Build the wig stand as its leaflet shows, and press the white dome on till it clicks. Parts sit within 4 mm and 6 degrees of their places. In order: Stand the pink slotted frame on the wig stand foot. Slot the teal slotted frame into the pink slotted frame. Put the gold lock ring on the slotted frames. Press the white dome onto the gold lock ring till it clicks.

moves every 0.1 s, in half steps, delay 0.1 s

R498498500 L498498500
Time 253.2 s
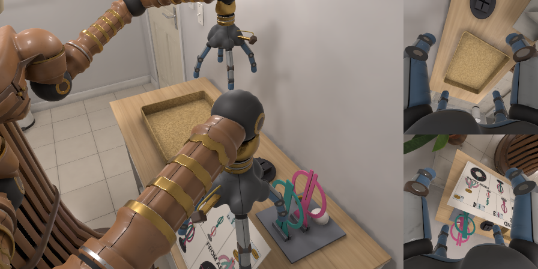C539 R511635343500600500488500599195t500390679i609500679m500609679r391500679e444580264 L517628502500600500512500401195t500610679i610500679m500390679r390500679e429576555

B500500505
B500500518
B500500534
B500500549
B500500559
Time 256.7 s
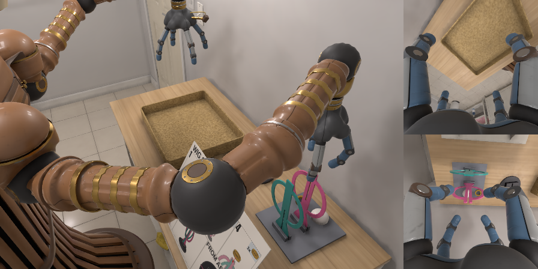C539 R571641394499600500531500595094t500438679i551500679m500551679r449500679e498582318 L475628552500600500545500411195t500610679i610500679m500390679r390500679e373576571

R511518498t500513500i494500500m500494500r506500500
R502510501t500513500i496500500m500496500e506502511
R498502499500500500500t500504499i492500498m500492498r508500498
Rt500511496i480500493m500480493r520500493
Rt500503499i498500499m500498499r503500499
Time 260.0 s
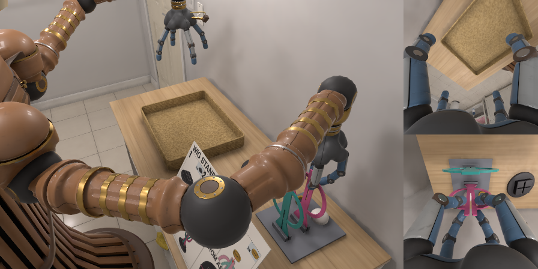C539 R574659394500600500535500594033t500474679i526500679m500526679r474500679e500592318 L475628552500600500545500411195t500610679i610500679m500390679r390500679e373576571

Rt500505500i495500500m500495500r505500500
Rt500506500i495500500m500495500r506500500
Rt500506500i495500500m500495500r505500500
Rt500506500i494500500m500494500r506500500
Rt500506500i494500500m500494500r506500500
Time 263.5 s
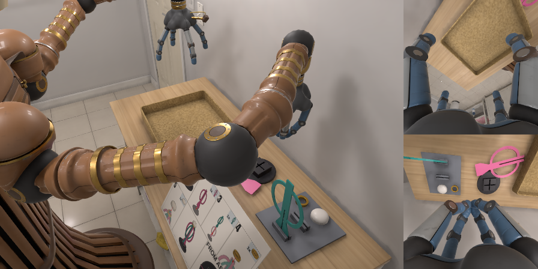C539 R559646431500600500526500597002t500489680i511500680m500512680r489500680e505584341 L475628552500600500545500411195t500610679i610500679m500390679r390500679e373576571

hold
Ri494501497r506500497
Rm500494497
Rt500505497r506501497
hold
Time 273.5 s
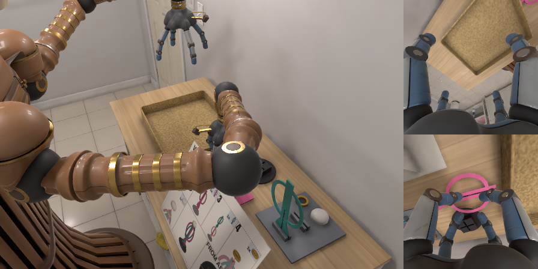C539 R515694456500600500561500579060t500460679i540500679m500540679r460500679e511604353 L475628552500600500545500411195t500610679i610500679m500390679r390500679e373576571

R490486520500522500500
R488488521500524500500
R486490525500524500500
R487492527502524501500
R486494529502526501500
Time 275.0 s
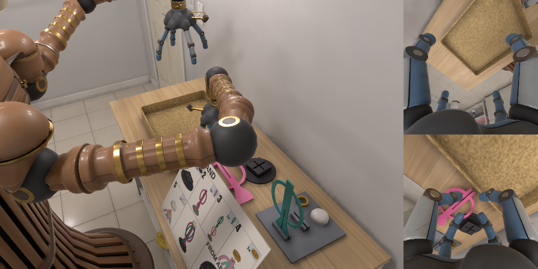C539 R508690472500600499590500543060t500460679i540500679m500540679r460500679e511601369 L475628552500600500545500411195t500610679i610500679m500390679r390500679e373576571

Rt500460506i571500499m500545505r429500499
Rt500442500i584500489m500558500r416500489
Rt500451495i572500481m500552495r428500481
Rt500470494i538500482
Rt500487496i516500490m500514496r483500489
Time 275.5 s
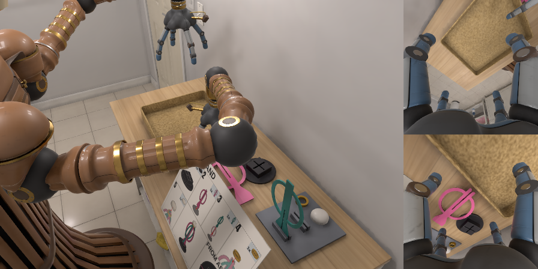C539 R508690472500600499590500543185t500397681i628500671m500602681r372500671e511601369 L475628552500600500545500411195t500610679i610500679m500390679r390500679e373576571

Rt500495499i514500490r486500489
Rt500498500
Ri508500494
R499500497t500510500m500495500
R499502497t500513500m500489500
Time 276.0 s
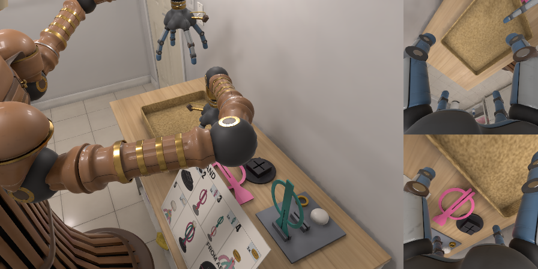C539 R508690472500600499590500543195t500390679i646500658m500609679r355500658e511601369 L475628552500600500545500411195t500610679i610500679m500390679r390500679e373576571

R499504497m500488500
R499506497t500508500m500489500
R499510497t500506500m500489500
R499512497t500505500m500489500
R499514497t500505500m500489500
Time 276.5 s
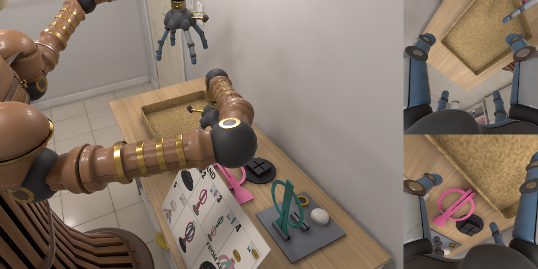C539 R508692472500600499590500543165t500407679i644500659m500592679r355500658e511603370 L475628552500600500545500411195t500610679i610500679m500390679r390500679e373576571

R499516497t500506500m500489500
R499518497501502498500t500507500m500489500
R501518498t500508500m500489500
R499520497t500508500m500488500
R499522497t500508500m500488500e501516503
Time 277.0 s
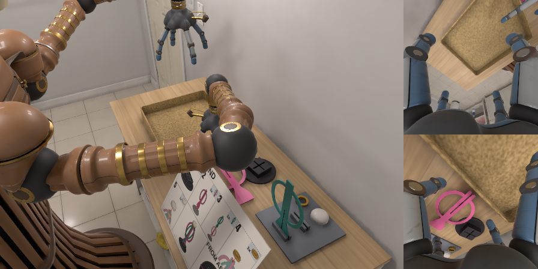C539 R508697472500600500591500542139t500417679i644500659m500575679r355500658e511606370 L475628552500600500545500411195t500610679i610500679m500390679r390500679e373576571

R499520497t500508500m500488500e500510504
R499518497t500508500m500488500
R499516497502502501500t500508500m500488500
R501514498t500509500m500488500
R501512496t500511500m500487500
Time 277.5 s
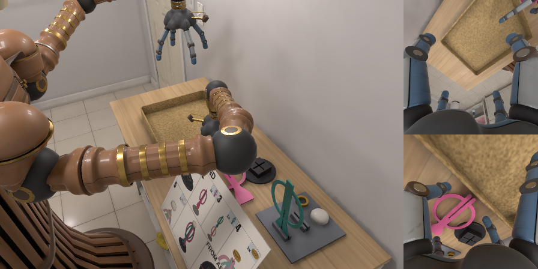C539 R508703472500600500591500541109t500429679i644500659m500558679r355500658e512609370 L475628552500600500545500411195t500610679i610500679m500390679r390500679e373576571

R499508497t500512499m500487496
R499506497t500512499m500487491
R499506497t500513500m500489488
Rt500512500m500488487
R499500497t500511497m500490492
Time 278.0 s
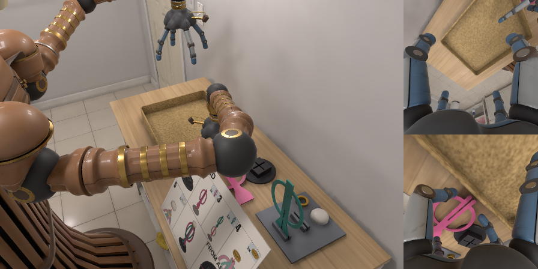C539 R508706472500600500591500541070t500448679i644500659m500538669r355500658e512611370 L475628552500600500545500411195t500610679i610500679m500390679r390500679e373576571

Rt500512490m500496496
Rt500511488m500497499
Rt500512488
Rt500508496m500497499
Rt500500502i499500500m500495497r503500503
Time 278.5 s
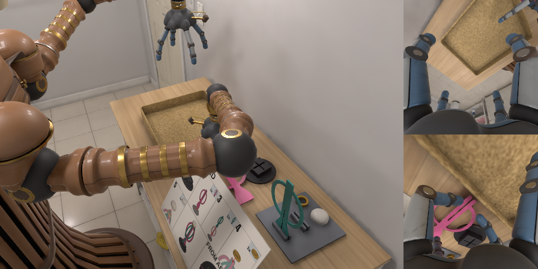C539 R508706472500600500591500541044t500466665i644500659m500530663r355500658e512611370 L475628552500600500545500411195t500610679i610500679m500390679r390500679e373576571

Rt500496502i502500498m500499500r499500499
Rt500500497m500501501
Rt500504495r499500499
R499506497t500501498
R499518497t500501498i502500498m500497498r499500499
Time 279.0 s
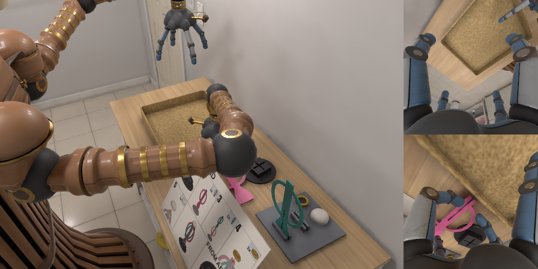C539 R508706472500600500591500541041t500468663i643500660m500529663r356500660e512611370 L475628552500600500545500411195t500610679i610500679m500390679r390500679e373576571

R499530497t500502500i504500496m500501500r497500497
R499534497m500501500e499516513
R498530499t500502500e500512511
R499520497e500514506
R499514497e500514506
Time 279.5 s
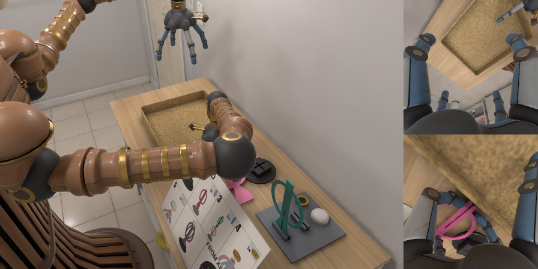C539 R508714472500600500591500541040t500470663i643500660m500529663r357500660e512614371 L475628552500600500545500411195t500610679i610500679m500390679r390500679e373576571

R499512497e500516506 Le509506499
R498508499
R499504497500500500500
R499500497
hold
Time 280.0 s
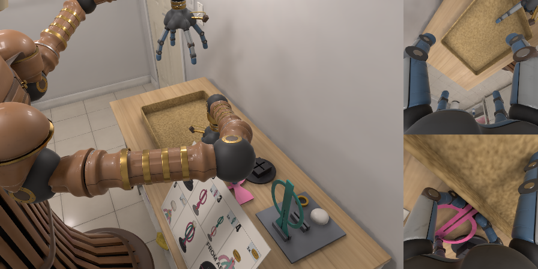C539 R508717472500600500591500541040t500470663i643500660m500530663r356500660e512617372 L475628552500600500545500411195t500610679i610500679m500390679r390500679e373576571

Rt500505500i503500497m500495500
Rr498500498
Rt500505500
Rt500505500m500495500
Rt500505500m500495500
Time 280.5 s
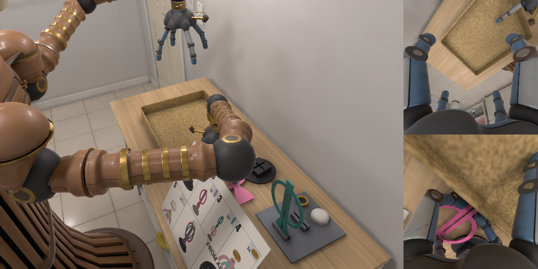C539 R508717472500600500591500541030t500475663i642500661m500525663r357500660e512616372 L475628552500600500545500411195t500610679i610500679m500390679r390500679e373576571

Rt500505500m500495500
Rt500500499m500499500
Rt500502498i503500497m500497497r498500498
Rt500504497i499500500m500494495r501500501
Rt500505496i495500504m500492494r506500505
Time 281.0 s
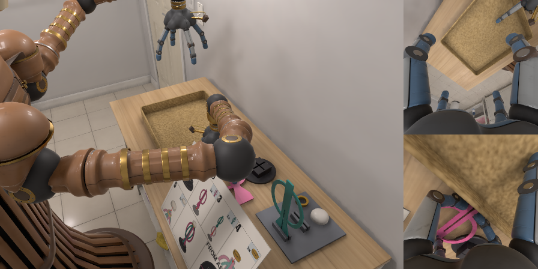C539 R508717472500600499591500541024t500478663i642500662m500522663r357500660e512616372 L475628552500600500545500411195t500610679i610500679m500390679r390500679e373576571

Rt500505497i493500505m500493496r509500507
Ri494500505m500492496r510500508
Ri494500504
Rt500502499i496500503m500495497
Rr509500506
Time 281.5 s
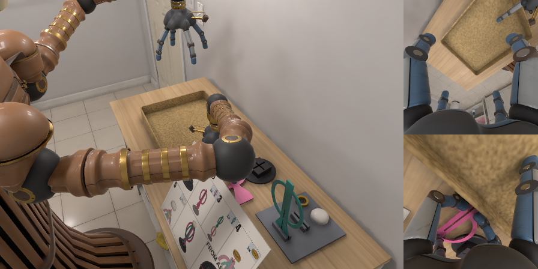C539 R508716472500600500591500541022t500480662i635500667m500521662r360500663e512616372 L474628552500600500545500411195t500610679i610500679m500390679r390500679e373576571

hold
Ri497500502r507500505
R499500497t500503498m499495497r508500506
R499492497
R499486497
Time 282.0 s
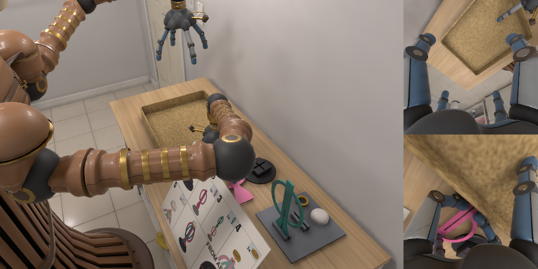C539 R508715472500600500591500541021t500479662i633500669m500520662r362500665e512616372 L475628552500600500545500411195t500610679i610500679m500390679r390500679e373576571

R500482496t500504498m499494497r507500505
R500476496t500505497i501500499m499493496r506500504
R500468494i501500499r506500504
R502458490e500480494
R503450488i503500498m500493496r505500503e500472489
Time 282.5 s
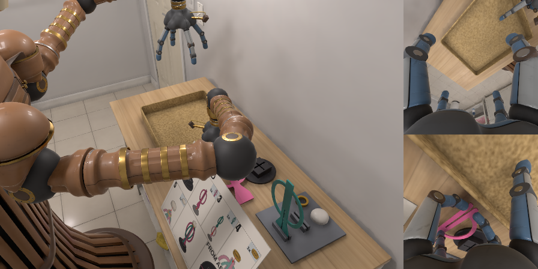C539 R508709471500600500591500541021t500479663i626500673m500520662r371500671e512613370 L475628552500600500545500411195t500610679i610500679m500390679r390500679e373576571

R505444487e499470491
R507440483e498470482
R509434476t500506496i503500498r502500501e498468478
R512434470e498470473
R513434466m499494497r502500501e496464473
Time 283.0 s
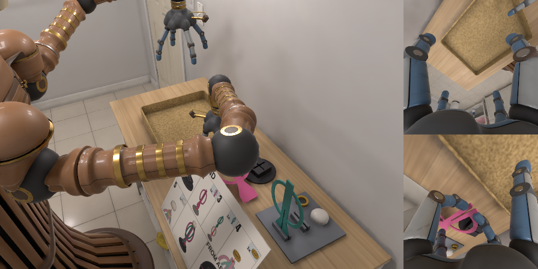C539 R511692467500600500591500541021t500479663i627500673m500520662r376500674e511604364 L475628552500600500545500411195t500610679i610500679m500390679r390500679e373576571

R515438463
R518438460r502500501
R517442455
R519446452e492474460
R520450448r502500501e490472460
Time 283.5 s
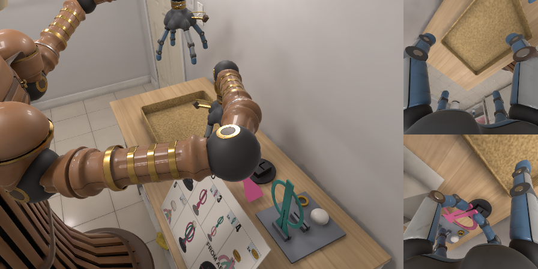C539 R515676456500600501591500541021t500480663i626500673m500520662r378500675e510594353 L475628552500600500545500411195t500610679i610500679m500390679r390500679e373576571

R524454445e489478457
R524458443e489484457
R525462441e488486454
R526466439e487488456
R526472439e486492458
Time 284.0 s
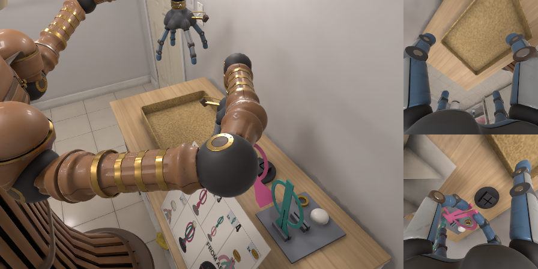C539 R523664440500600501591500541021t500480663i626500673m500520662r379500675e506587338 L475628552500600500545500411195t500610679i610500679m500390679r390500679e373576571

R524480445e489496463
R515484461e492496477
R505484483
R499484497
R499482502
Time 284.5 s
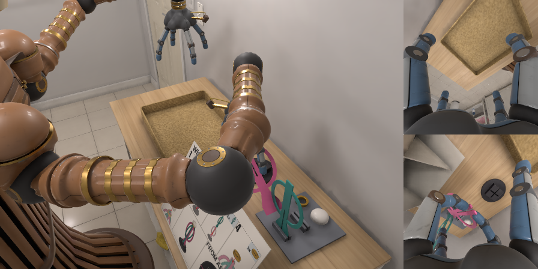C539 R527659430500600501591500541021t500480663i626500673m500520662r379500675e502585328 L475628552500600500545500411195t500610679i610500679m500390679r390500679e373576571

R498476499
R499468497
R499464497
R498462499
R498468499e498482510
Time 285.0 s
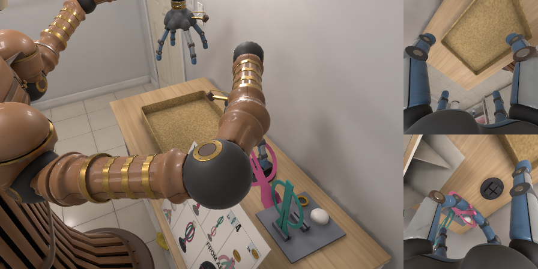C539 R527651430500600500591500541021t500480663i626500673m499520662r379500675e501582329 L475628552500600500545500411195t500610679i610500679m500390679r390500679e373576571

R498482499
R496492499
hold
Rt500506496m502494497r502500500
Rt500502500m501496498
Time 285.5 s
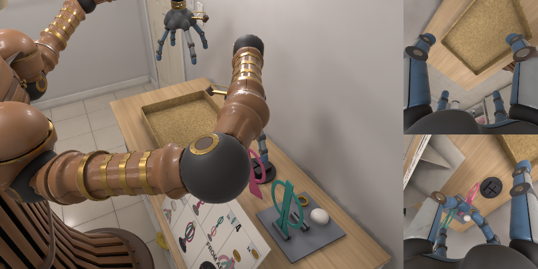C539 R527648430500600500591500541011t500485659i626500673m499515660r380500675e501579329 L475628552500600500545500411195t500610679i610500679m500390679r390500679e373576571

Rr502500501
Rt500500504i520500485m500500504r472500482
Rt500501503m500500504
Rt500502503
Rt500504500m500496501
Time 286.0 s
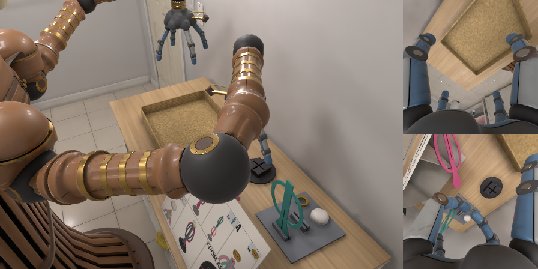C539 R527648430500600500591500541007t500486663i641500662m500513662r359500661e501579329 L475628552500600500545500411195t500610679i610500679m500390679r390500679e373576571

Rt500505500m500496500
Rt500505500m500495500
Rt500505500m500495500
Rt500501499i501500499m500497498r501500501
Rt500503497i498500501m500494496r506500505
Rt500502498i496500503m500496497r508500506
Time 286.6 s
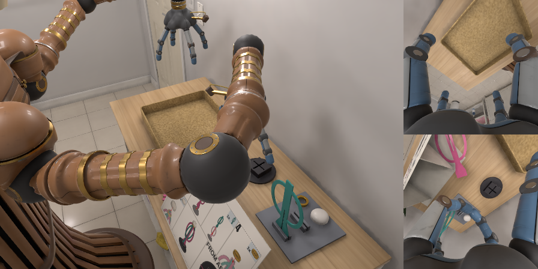C539 R527648430500600500591500541000t500492664i644500659m500509664r354500658e501579329 L475628552500600500545500411195t500610679i610500679m500390679r390500679e373576571

Ri496500503m500496498r508500506
Rr507500505
Rt500501500i502500499m500498499r505500504
Rt500485510i499500500m500514510r508500505
Rt500456520i493500504m500550521r514500508
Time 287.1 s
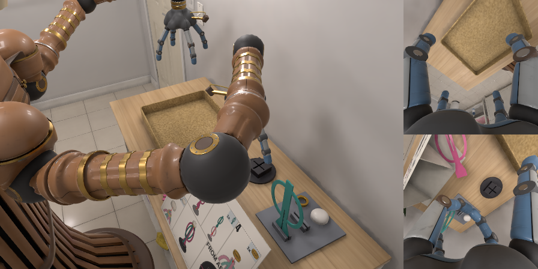C539 R527648430500600500591500541000t500492663i635500667m500508663r365500666e501579329 L475628552500600500545500411195t500610679i610500679m500390679r390500679e373576571

Rt500425519i484500509m500578520r520500511
Rt500418506i477500511m500582507r519500509
Rt500444497m500558496
Rt500469494m500533493r507500503
Rt500489497
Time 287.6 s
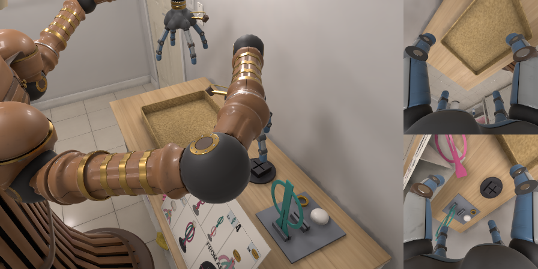C539 R527648430500600500591500541175t500401682i614500677m500595683r388500678e501579329 L475628552500600500545500411195t500610679i610500679m500390679r390500679e373576571

hold
R499498504t500508499i495500500m500497499r505500500
R502498522498498499500t500506500i494500500r505500500
R506496545496496500500m500496500
R510494575489490500500t500502500i495500500m500495500r504500500
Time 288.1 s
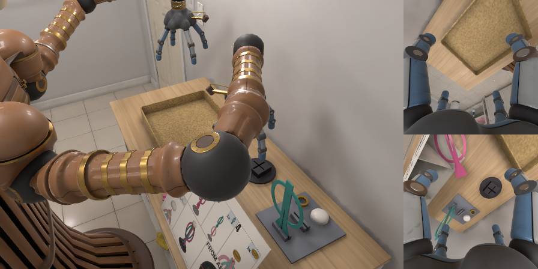C539 R527647432500600499591500542189t500397679i606500679m500606679r394500679e502579332 L475628552500600500545500411195t500610679i610500679m500390679r390500679e373576571

R512494597484484502500i495500500m500495500r504500500e523496638
R512494608480480501500i495500500r504500500e515496658
R512492608481480499500t500502500i496500500m500496500r504500500e506504661
R511492603481480499500t500502500i496500500m500496500r504500500e495510661
R511492599481480499500t500503500i496500500m500496500r504500500e483514659
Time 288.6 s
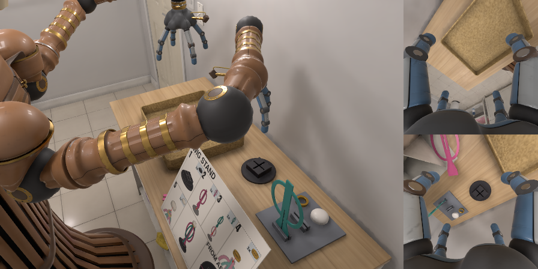C539 R531646458498599484584510554180t500399679i599500679m500599679r400500679e506579367 L475628552500600500545500411195t500610679i610500679m500390679r390500679e373576571

R512494595483482500500t500503500i496500500m500496500r504500500e472520654
R513496589486484499500t500503500i496500500m500496500r504500500e464524651
R509496570490488498500t500503500i495500500m500496500r504500500e464522621
R505496549495494496500t500503500i495500500m500495500r504500500e469516585
R502496522t500503500i495500500m500495500r504500500
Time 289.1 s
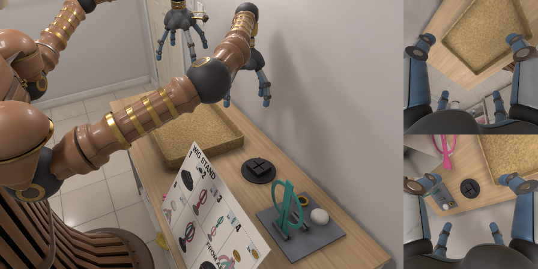C539 R535645483499595469574521564169t500404679i593500679m500593679r406500679e498583406 L475628553500600500545500411195t500610679i610500679m500390679r390500679e373576571

Rt500503500i495500500m500495500r504500500
Rt500503500i495500500m500495500r504500500
Rt500504500i495500500m500495500r504500500
R499500497500500500500t500504500i495500500m500495500r504500500
Rt500504500i495500500m500495500r504500500
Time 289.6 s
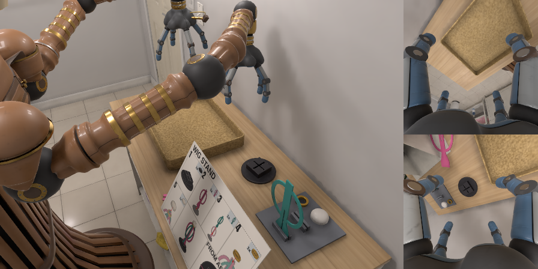C539 R535645486501595469574520564157t500409679i585500679m500586679r412500679e497584410 L475628552500600500545500411195t500610679i610500679m500390679r390500679e373576571

R499498497t500504500i495500500m500495500r504500500
Rt500504500i495500500m500495500r504500500
Rt500504500i495500500m500495500r504500500 B495500500
Rt500504500i495500500m500495500r504500500 B485501499
Rt500504500i495500500m500495500r504500500 B474501499
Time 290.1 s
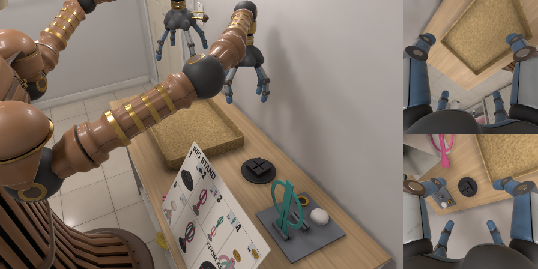C539 R535645487501595468574521564144t500416679i578500679m500579679r417500679e496584410 L474628552500600500545500411195t500610679i610500679m500390679r390500679e373576571

Rt500504500i495500500m500495500r504500500 B464501499
Rt500504500i495500500m500495500r505500500 B455502499
Rt500504500i495500500m500495500r505500500 B448502499
Rt500504500i495500500m500495500r505500500 B443502499
Rt500504500i495500500m500495500r505500500 B439503498
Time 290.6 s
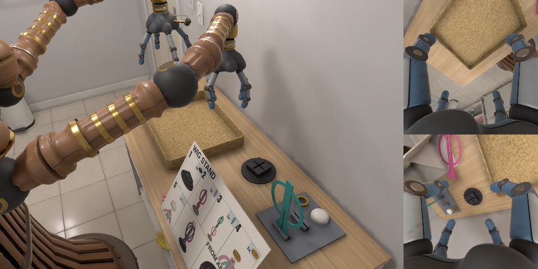C539 R515644476501595468574520564131t500422679i571500679m500572679r424500679e476583400 L455627542500600500545500411195t500610679i610500679m500390679r390500679e353575562

Rt500504500i495500500m500495500r505500500 B436503498
Rt500504500i495500500m500495500r505500500 B435503498
Rt500505500i495500500m500495500r505500500 B436502498
Rt500504500i495500500m500495500r505500500 B439502498
Rt500505500i495500500m500495500r505500500 B443502499
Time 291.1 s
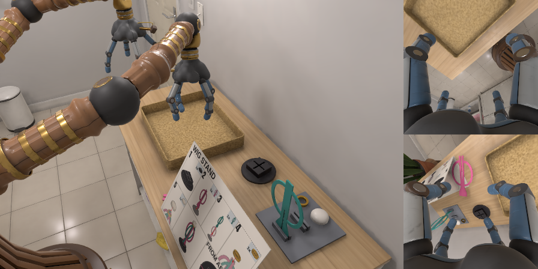C539 R484644460501595468575520563117t500428679i564500679m500565679r431500679e444584385 L423628527500600500544500410195t500610679i610500679m500390679r390500679e323576547

Rt500505500i495500500m500495500r505500500 B449502499
Rt500505500i495500500m500495500r505500500 B457502499
Rt500505500i495500500m500495500r505500500 B466502499
Rt500505500i495500500m500495500r505500500 B475501499
Rt500505500i495500500m500495500r505500500 B485500500
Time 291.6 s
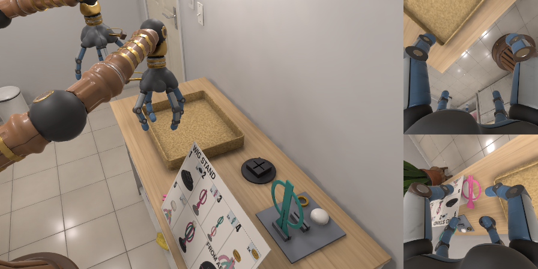C539 R460644449501595469575520563103t500435679i557500679m500558679r437500679e420584374 L400628516500600500544500410195t500610679i610500679m500390679r390500679e300576536

Rt500506500i495500500m500495500r505500500
Rt500506500i495500500m500495500r506500500
Rt500506500i495500500m500495500r506500500
Rt500506500i495500500m500495500r506500500
Rt500506500i495500500m500495500r506500500
